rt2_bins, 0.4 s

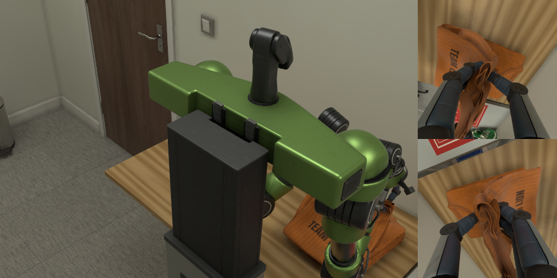R 493 -138 1018, -5 1 -100, -97 22 5, 2, tips 0 -11 145, 12 9 148, -12 9 148. L 505 75 1027, -5 -1 -100, 98 21 -5, 2, tips 0 1 145, 12 -14 151, -12 -21 145. Base. Camera -716 -625 2109, 56 60 -58, 73 -68 0

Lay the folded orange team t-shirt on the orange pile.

0 141 126 117 131 142 128 255 128 128 128 128 128 128 128 128 128 141 126 116 125 142 128 255 128 128 128 128 128 128 128 128 128 128 128 128
